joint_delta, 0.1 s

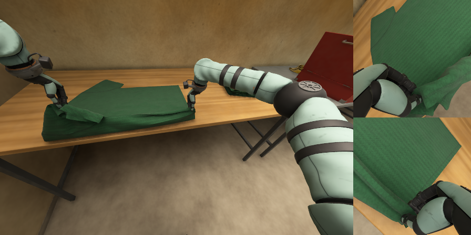R joints 106 58 -87 69 123 -90 60, 646 -238 74, -45 0 -90, 90 -1 -45, 0, tips 15 36 102, 18 49 105, 6 49 105. L joints 114 64 -86 68 134 -102 60, 633 267 165, -45 -1 -89, -89 1 45, 0, tips 15 -39 101, 18 -51 105, 5 -47 103. Torso joints 135. Base. Head -15 28. Camera 229 -23 445, 69 -23 -69, -25 -97 7

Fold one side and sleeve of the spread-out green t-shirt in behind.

R500472501443528471479499t504532479i498475486m499487493 L499454500415517472473500t503471480i498527486m500510495 B500500500
